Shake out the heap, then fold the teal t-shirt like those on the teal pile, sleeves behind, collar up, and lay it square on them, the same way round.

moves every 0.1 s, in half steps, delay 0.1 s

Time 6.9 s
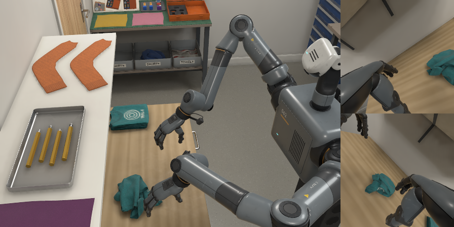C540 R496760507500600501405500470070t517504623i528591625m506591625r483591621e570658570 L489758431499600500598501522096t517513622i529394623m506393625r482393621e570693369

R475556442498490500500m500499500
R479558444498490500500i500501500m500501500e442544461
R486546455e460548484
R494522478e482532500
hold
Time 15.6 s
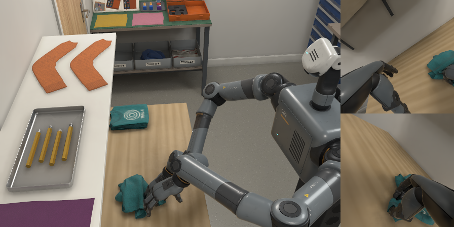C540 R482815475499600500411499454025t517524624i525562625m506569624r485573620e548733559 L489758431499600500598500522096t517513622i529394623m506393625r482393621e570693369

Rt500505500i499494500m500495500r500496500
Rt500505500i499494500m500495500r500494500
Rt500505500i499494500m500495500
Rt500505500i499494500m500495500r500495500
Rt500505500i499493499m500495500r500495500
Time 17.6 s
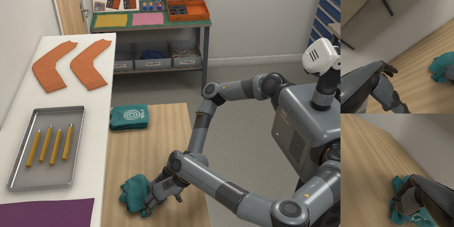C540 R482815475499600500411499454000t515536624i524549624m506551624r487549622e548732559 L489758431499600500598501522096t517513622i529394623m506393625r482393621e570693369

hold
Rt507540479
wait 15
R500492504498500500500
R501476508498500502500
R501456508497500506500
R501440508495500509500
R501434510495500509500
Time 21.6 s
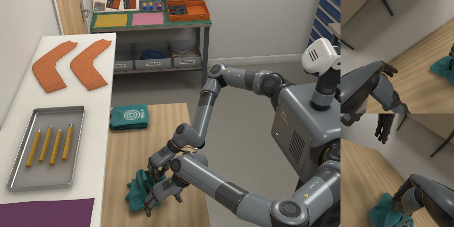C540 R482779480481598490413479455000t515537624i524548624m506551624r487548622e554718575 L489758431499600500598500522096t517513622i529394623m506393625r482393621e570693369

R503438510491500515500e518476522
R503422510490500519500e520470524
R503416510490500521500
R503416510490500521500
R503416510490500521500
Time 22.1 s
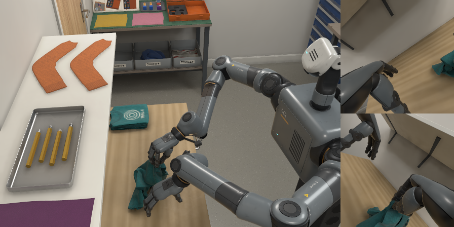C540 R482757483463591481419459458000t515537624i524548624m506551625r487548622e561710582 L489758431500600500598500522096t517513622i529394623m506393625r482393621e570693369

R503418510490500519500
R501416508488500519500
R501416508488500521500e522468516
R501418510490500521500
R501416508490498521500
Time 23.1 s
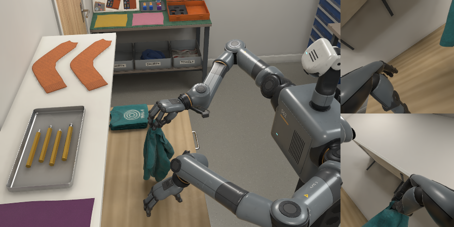C540 R482713487435568466439427468000t515537624i524548624m506552625r487548621e571696589 L489758431499600500598500522096t517513622i529394623m506393625r482393621e570693369

R499416508490500517500
R501416506492500519500
R501420506492500519500
R498434504493500515500
R500454502495500511500
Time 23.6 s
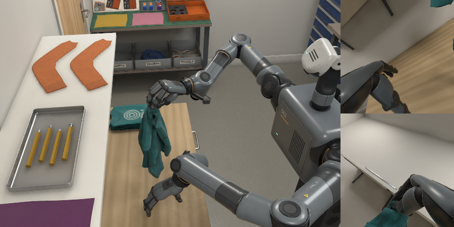C540 R481690489425553461453415475000t514537624i524548624m506552625r487548621e576689590 L489758431499600500598500522096t517513622i529394623m506393625r482393621e570693369

R500474502
hold
hold
hold
hold
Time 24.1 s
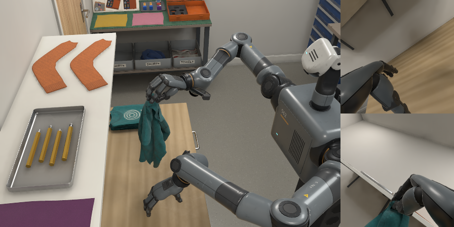C540 R481685489423550460456414477000t514537624i524548624m506552625r487548621e576688590 L489758431499600500598500522096t517513622i529394623m506393625r482393621e570693369

hold
hold
hold
hold
hold
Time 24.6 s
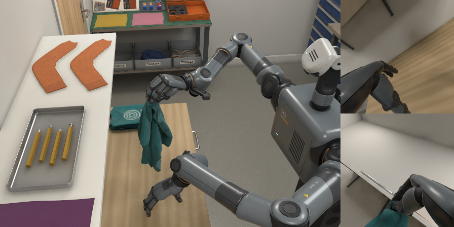C540 R481685489423550460456414477000t514537624i524548624m506552625r487548621e576688590 L489758431499600500598500522096t517513622i529394623m506393625r482393621e570693369

hold
hold
hold
hold
hold
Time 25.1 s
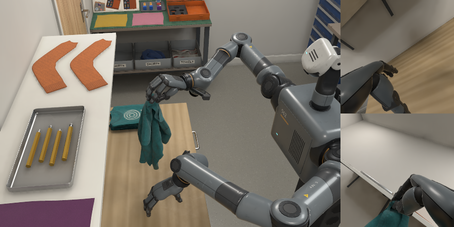C540 R481685489423550460456414477000t514537624i524548624m506552625r487548621e576688590 L489758431499600500598500522096t517513622i529394623m506393625r482393621e570693369

hold
hold
hold
hold
hold
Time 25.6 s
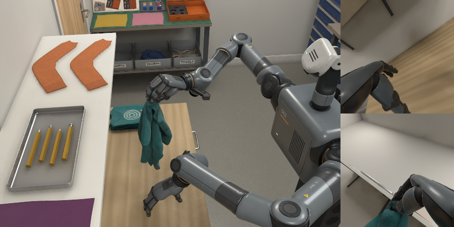C540 R481685489423550460456414477000t514537624i524548624m506552625r487548621e576688590 L489758431499600500598500522096t517513622i529394623m506393625r482393621e570693369

hold
hold
hold
hold
hold
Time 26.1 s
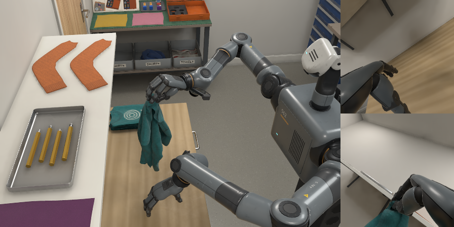C540 R481685489423550460456414477000t514537624i524548624m506552625r487548621e576688590 L489758431499600500598500522096t517513622i529394623m506393625r482393621e570693369

hold
hold
hold
hold
hold
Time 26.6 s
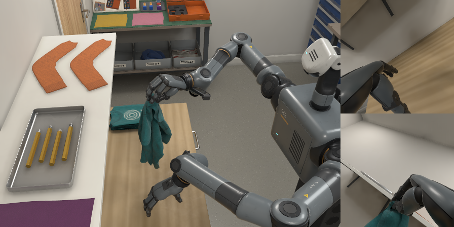C540 R481685489423550460456414477000t514537624i524548624m506552625r487548621e576688590 L489758431499600500598500522096t517513622i529394623m506393625r482393621e570693369

hold
hold
hold
hold
hold
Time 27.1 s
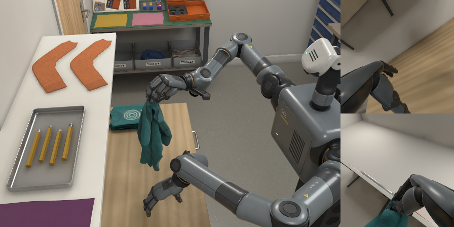C540 R481685489423550460456414477000t514537624i524548624m506552625r487548621e576688590 L489758431499600500598500522096t517513622i529394623m506393625r482393621e570693369

hold
hold
hold
hold
hold
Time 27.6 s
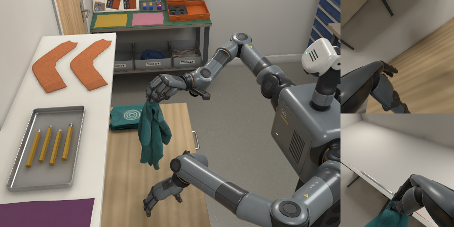C540 R481685489423550460456414477000t514537624i524548624m506552625r487548621e576688590 L489758431499600500598500522096t517513622i529394623m506393625r482393621e570693369

hold
hold
hold
hold
hold
hold
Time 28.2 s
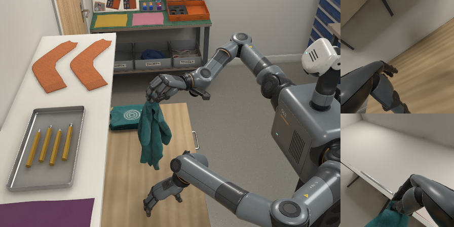C540 R481685489423550460456414477000t514537624i524548624m506552625r487548621e576688590 L489758431499600500598500522096t517513622i529394623m506393625r482393621e570693369

hold
hold
hold
L502500502506496499500
L507500505512492497500
L511502509520488494500e505502493
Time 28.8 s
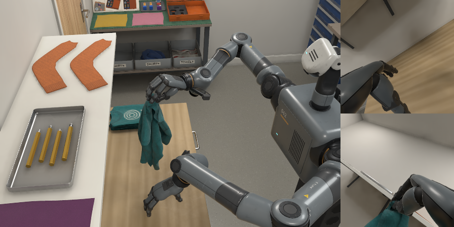C540 R481685489423550460456414477000t514537624i524548624m506552625r487548621e576688590 L489758432500600503597499524096t517513622i529394623m506393625r482393621e570693369

L511500515528482493500e507502491
L514498519537476493500e509502489
L516494521545470490500e515502485
L516490523551464485500e516510482
L514482523557458483500e520508480
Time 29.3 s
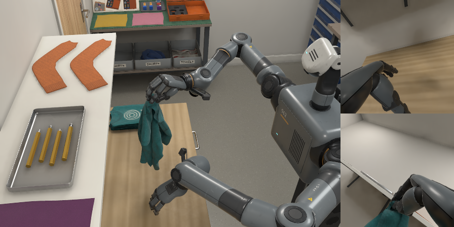C540 R481685489423550460455414477000t514537624i524548624m506552625r487548621e576688590 L493756439503591541587477544096t517513622i529394623m506393625r482393621e574694365

L510474521564452480500e526508476
L506466518570444475500e526512478
L499454510574438471500e530510475
L492446501579432465500e532512473
L483438492583428460500e532510473
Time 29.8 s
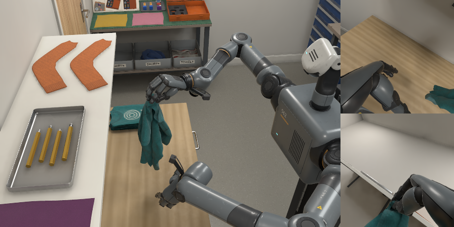C540 R481685489423550460456414476000t514537624i524548624m506552625r487548621e576688590 L493744444483546587546426549096t517513622i529394623m506393625r482393621e581697358

L481434492586430456500e532510477
L486426505590438455500e528522481
L494420523592450453500e519530488
L496418526594460451500
L493420515594462447500
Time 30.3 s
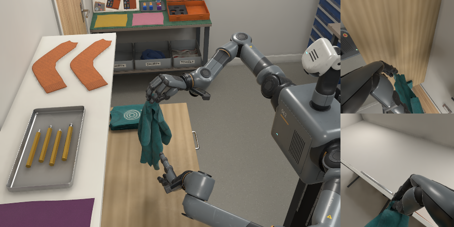C540 R481685489423550460456414476000t514537624i524548624m506552625r487548621e576688590 L488721446440488579492402479096t517513622i529394623m506393625r482393621e587703354

L488426497593464443500e518542494
L482434480595464439500e518544496
L476448462594466435500e522548496
L475464452594470431500e522548498
L477482444592472429500e526546498
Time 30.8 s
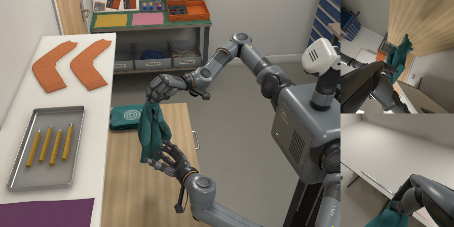C540 R481685489423550460456414477000t514537624i524548624m506552625r487548621e576688590 L482706439410480540470461413096t517513622i529394623m506393625r482393621e591711353

L478498440590474427500e528548499
L484514439589478425500e528544499
L489526443588480426500e530540499
L495538448584484426500
L501544450580486426500
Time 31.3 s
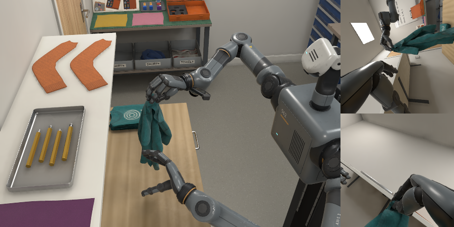C540 R481685489423550460456414477000t514537624i524548624m506552625r487548621e576688590 L477711422406526520498555417096t517513622i529394623m506393625r482393621e599722352

L511546445577484425500
L523544440575480423500
L532542439573478421500e551510489
L541540448567480423500e549502489
L547536464562484428500e545494488
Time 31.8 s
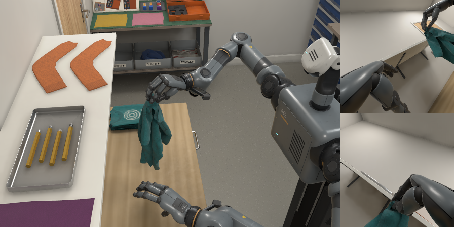C540 R481685489423550460456414476000t514537624i524548624m506552625r487548621e576688590 L484725407436565542561576476096t517513622i529394623m506393625r482393621e610726350

L548532475556486433500e539494490
R500500500 L547526486549488439500
L548522494541490446500
L544518498534490453500e528488493
L540516500528492459500e522494496
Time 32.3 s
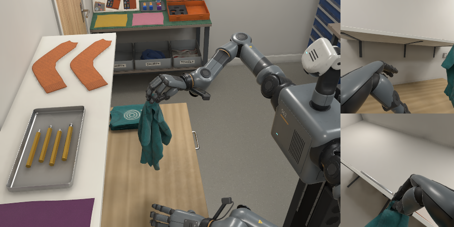C540 R481685489423550460456414477000t514537624i524548624m506552625r487548621e576688590 L498733403469565569594531514096t517513622i529394623m506393625r482393621e621723347

L534512503525494466500e518492496
L528508503518496472500e514492497
L520506504512498481500
L512504503509498487500
hold
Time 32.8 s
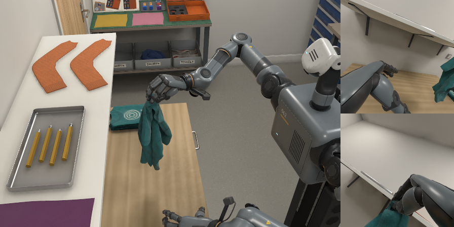C540 R481685489423550460456414477000t514537624i524548624m506552625r487548621e576688590 L507735404481558580598502522096t517513622i529394623m506393625r482393621e626722346

L502500500
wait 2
L500498502m500501500r500501500
L502494518504500502500t500495502i499506501m500506500r501506500
L503488536510500503500t500489502i499511501m500512500r501512500
L503482558516500503500i499511501m500512500r501512500
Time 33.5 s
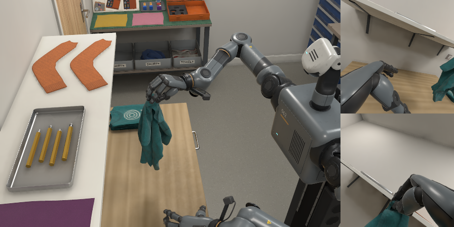C540 R481685489423550460456414477000t514537624i524548624m506552625r487548621e576688590 L507734406482556581598500522096t517512622i529395624m506394625r482395621e626722346

L505476576520500504500t500489500i499512500m500512500r501512500
L504476584523500506500t500490500i499512500m500512500r501512500
L502478582525500506500t500490500m500510500r500505500
L498480583525500506500t500495500m500505500r500505500
L496482583523500506500t500496500m500503500r500503500
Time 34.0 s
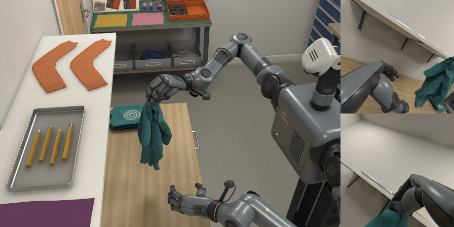C540 R481685489423550460456414477000t514537624i524548624m506552625r487548621e576688590 L508728426480539590598500522064t517495624i527415625m506414625r484413621e622733351

L494484583520500504500t500501500m500501500
L494486583516500503500t500493500i500505500m500503500
L492488585512500503500t500499500i500501500m500501500
L490488585512500503500t500495500i500503500m500502500
L488490585510500503500t500501500i500498500m500499500
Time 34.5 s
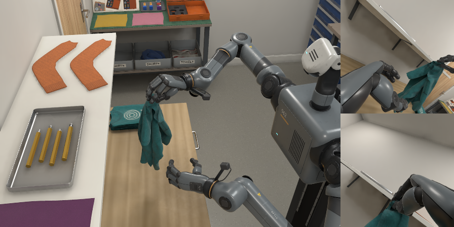C540 R481685489423550460456414477000t514537624i524548624m506552625r487548621e576688590 L505724452479522595598500521055t517489624i527418625m506417625r484416621e609755371

L487492582510500503500
L490494567508500501500
L492496549506500501500
L496498524
hold
